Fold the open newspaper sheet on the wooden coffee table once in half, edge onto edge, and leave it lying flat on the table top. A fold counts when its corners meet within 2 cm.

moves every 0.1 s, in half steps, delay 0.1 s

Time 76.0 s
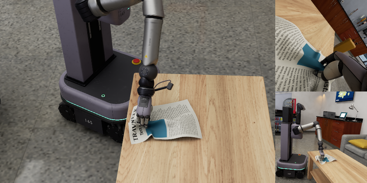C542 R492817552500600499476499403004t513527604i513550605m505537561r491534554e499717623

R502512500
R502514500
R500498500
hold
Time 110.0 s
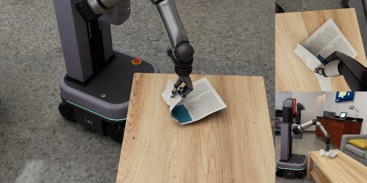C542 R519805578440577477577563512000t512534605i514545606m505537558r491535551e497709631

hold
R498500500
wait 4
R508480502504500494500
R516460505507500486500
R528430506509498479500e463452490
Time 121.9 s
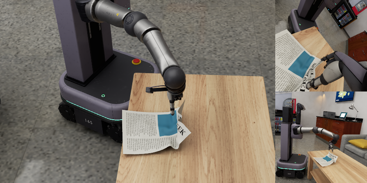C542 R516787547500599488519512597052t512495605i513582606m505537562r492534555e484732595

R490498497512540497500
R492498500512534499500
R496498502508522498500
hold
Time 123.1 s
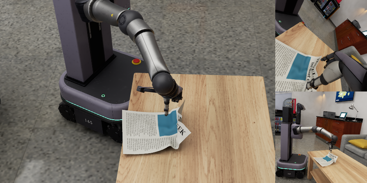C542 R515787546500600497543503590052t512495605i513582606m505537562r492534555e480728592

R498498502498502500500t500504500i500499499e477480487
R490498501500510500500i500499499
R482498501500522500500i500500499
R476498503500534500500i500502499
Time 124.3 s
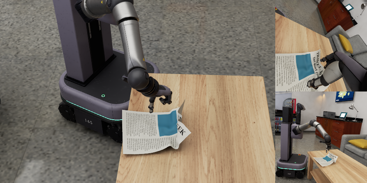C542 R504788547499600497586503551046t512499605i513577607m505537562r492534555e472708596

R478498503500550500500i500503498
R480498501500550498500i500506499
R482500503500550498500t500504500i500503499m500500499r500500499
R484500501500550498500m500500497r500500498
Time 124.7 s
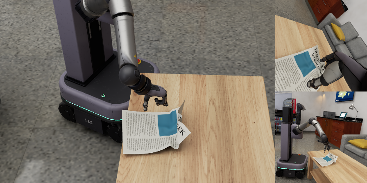C542 R501788547499600498597502524046t512499605i513579607m505537562r492534555e470702600

R486500501500550500500
R488500501500550500500t500497500i500507498m500499500r500501500
R490500501500550500500i500504498m500500503r500500502
R492502502500550500500t500497500i500503498
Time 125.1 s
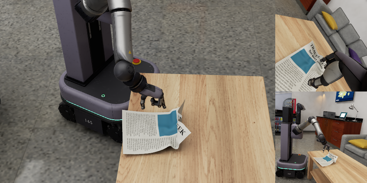C542 R499788547498600498600502496045t512500605i513579607m505536561r492534554e470699603

R494502502500550500500i500502499
R496502502498550498500e501480522
R498502502498550498500
R500502502500550498500i500505499
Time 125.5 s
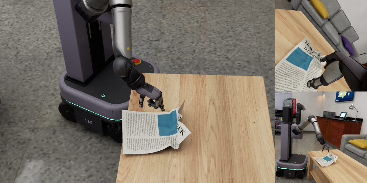C542 R498789547499600498595501468046t512499605i513577607m505537562r492534555e471696607

R502502502500550500500t500504500i500503499m500500499r500500499
R504502502500550500500m500500497r500500498
R506504502500550500500r500500497
R508504502500550500500t500497500i500503499m500499500r500500499
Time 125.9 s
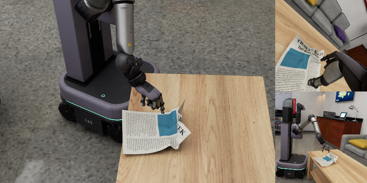C542 R498790547499600499582501443044t513502605i513580606m505537560r492534554e473694611

R510504503500550498500i500502499m500500502r500500502
R512504501500550498500t500497500i500499500
R514504501500550498500i500498500
R516506501500550500500
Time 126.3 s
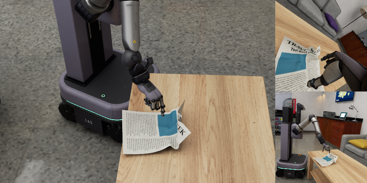C542 R500791547499600500562500422047t512499605i513580606m505537562r492534555e478695616

R518506503498550500500
R522506501498550500500
R524506501498550500500
R526506502500550498500e466492470
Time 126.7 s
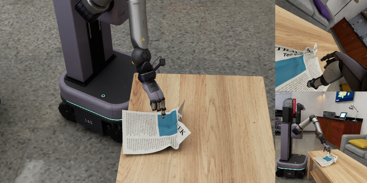C542 R503792547499600500538500407047t512499605i513580606m505537562r492534555e479695618

R530506502500550498500e474498468
R538510502500546498500e494512474
R550514503500538500500e513524479
R572522502500526500500e527538480
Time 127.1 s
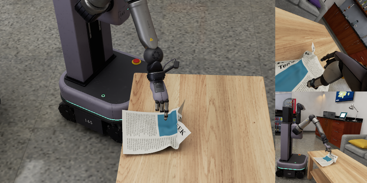C542 R511794547500600500510500401047t512499605i513580606m505537562r492534555e477696613

R588528503e533546478
R590528503
R574522502
R548512503
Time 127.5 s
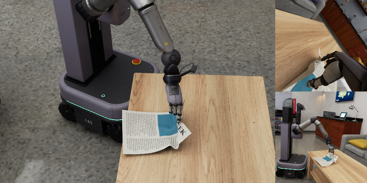C542 R523799547500600500506500400047t512499605i513580606m505537562r492534555e482703609

hold
R508500502
Rt500501500i500499500
Rt500504500i500496500m500500499r500500498
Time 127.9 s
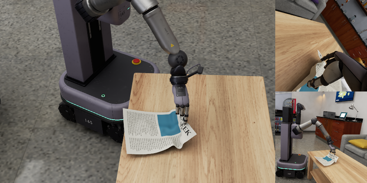C542 R526799547500600500506500400046t512499605i513579606m505537562r492534555e483705609

Rm500500497
Rt500504500i500496500r500500497
R500500502
R500516500t500498500i499502500r500500499
R500534500t500491500i499509500m500500502r500500502
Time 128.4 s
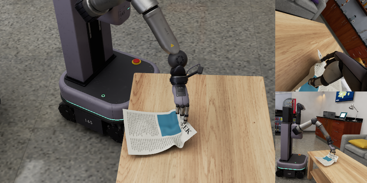C542 R526800547500600500506500400040t512503605i513575606m505537559r492534552e483705609

R502548500t500487499i500513499m500500503r500500503
R504550502t500489498i500510498
R508548502
R510546503
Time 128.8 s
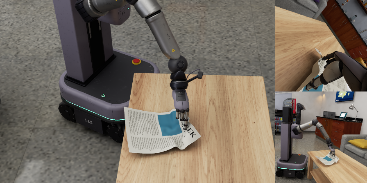C542 R526807547500600500506500400059t512491604i512587604m505537562r492534555e488711609

R512542501
R512538501
R510532501
R508528502
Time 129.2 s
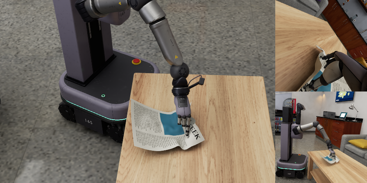C542 R528814547500600500506500400061t512489603i512589604m505537562r492534555e491717609

R506522502
R504514502
R502508500
R502504500
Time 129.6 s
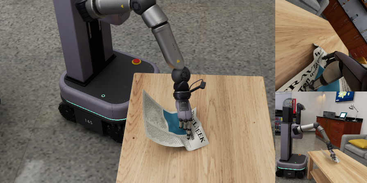C542 R529818547500600500506500400061t512489603i512589604m505537562r492534555e492719609

Ri501500500
R500500502
hold
hold
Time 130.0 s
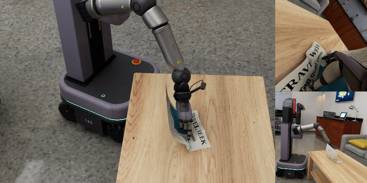C542 R529819547500600500506500400061t512489603i513588604m505537562r492534555e493720609

hold
Ri500502499
hold
hold
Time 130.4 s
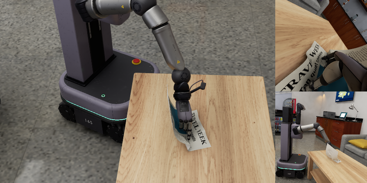C542 R529819547500600500506500400061t512489603i513588604m505537562r492534555e493720609

Ri500503499
hold
hold
Ri499502499
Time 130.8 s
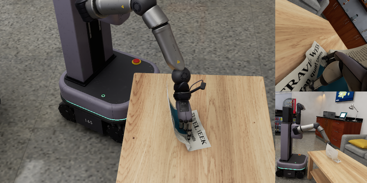C542 R529819547500600500506500400062t512489603i513589604m505537562r492534555e493720609

hold
hold
hold
hold
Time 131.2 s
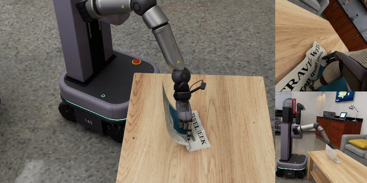C542 R529819547500600500506500400062t512489603i512590604m505537562r492534555e493720609

hold
R500488502i500501500
R500474502500498500500i501501500
R500454502i501500500e477466491
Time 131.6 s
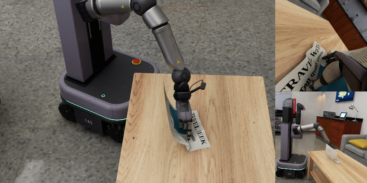C542 R529818547500600500506500400062t512489603i512590603m505537562r492534555e492719609

R500438502500496500500e469454490
R498434502500486500500i500499500e466450494
R496440504500474500500
R490446505500464500500
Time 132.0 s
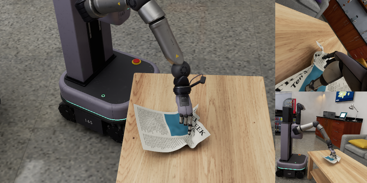C542 R529809547500600500511500401061t512489603i513589604m505537562r492534555e487711608

R484450507500458500500
R475454511500454500500
R469458512500452500500
R461466516500452500500
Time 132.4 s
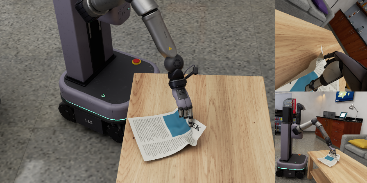C542 R526801548500600500534500406061t512489603i513589603m505537562r492534555e481703609

R453472519502454500500
R444480525502454500500
R438482526500456500500e519484547
R440486525500460500500e516488539
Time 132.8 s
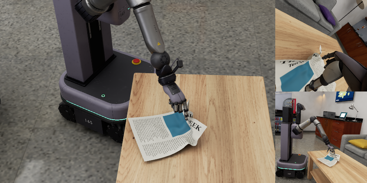C542 R519797551500600501558500418061t512489603i513589603m505537562r492534555e481698615

R449488521500466500500
R465494514500478500500
R481498509
hold
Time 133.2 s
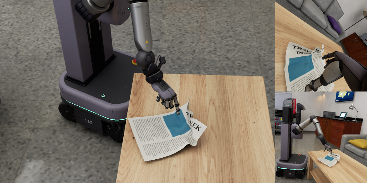C542 R511796554500600500571500430061t512489603i513589603m505537562r492534555e481697617

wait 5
R500500502
hold
hold
hold
hold
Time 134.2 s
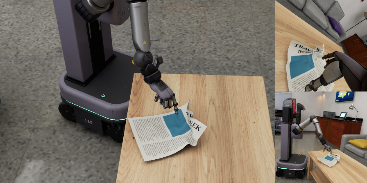C542 R510796555500600500572500430061t512489603i513589603m505537562r492534555e481697617

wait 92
R504498494498494496500t500504501i499497501
R507500484499486490500t500515502i499484502
R512502475497478484500t500516501i500482501
R516506467495470478500t500513500i500486500
R518508467493466476500t500510500i500496500
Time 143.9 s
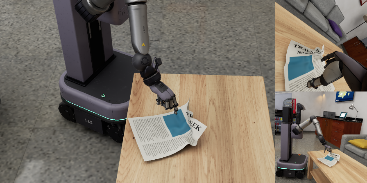C542 R512796552506600500577495436039t512503605i513573605m505537562r492534555e480699612

R520512467492464473500t500506500i500497500
R520514471492462471500t500505500i500494500r500500499
R520518475492462471500t500501500i500497500r500500501
R519520481494462472500t500504500i500496500r500500499
